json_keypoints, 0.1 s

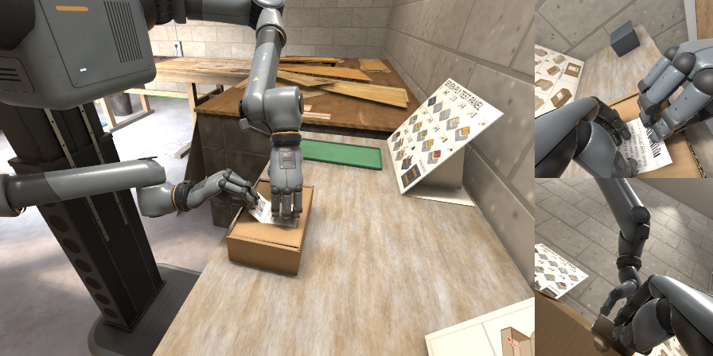R 416 -18 101, 87 17 -47, 46 8 88, 0, tips 17 37 123, 24 51 125, 6 50 124, -13 50 120. L 476 -11 90, -4 14 -99, -32 94 14, 26, tips 17 -23 124, 25 -65 123, 6 -67 123, -15 -70 121. Base. Camera 572 -460 454, -22 82 -53, 96 26 0
{"right": {"points": [311.4, -38.1, 157.0, 411.1, -19.0, 92.2, 420.2, -17.3, 109.9], "thumb": [16.9, 37.2, 123.2], "index": [23.8, 50.7, 124.8], "middle": [5.6, 50.5, 124.0], "ring": [-12.9, 50.4, 120.2]}, "left": {"points": [481.3, -27.9, 208.3, 469.1, 10.4, 92.8, 483.8, -32.9, 86.2], "thumb": [16.7, -23.3, 123.6], "index": [25.2, -65.0, 123.3], "middle": [5.6, -67.1, 123.3], "ring": [-14.7, -70.4, 121.0]}, "base": [0.0, 0.0, 0.000]}

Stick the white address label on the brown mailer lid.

{"right": {"points": [312.3, -37.5, 159.2, 411.8, -18.3, 94.2, 421.0, -16.6, 111.9], "thumb": [16.9, 36.1, 123.3], "index": [23.8, 52.2, 124.8], "middle": [5.6, 52.0, 124.0], "ring": [-12.9, 51.8, 120.2]}, "left": {"points": [483.0, -25.8, 193.3, 466.4, 22.7, 80.4, 486.3, -35.4, 69.8], "thumb": [16.5, -23.2, 124.0], "index": [27.2, -84.6, 126.3], "middle": [5.6, -79.2, 127.2], "ring": [-15.2, -70.8, 121.1]}}
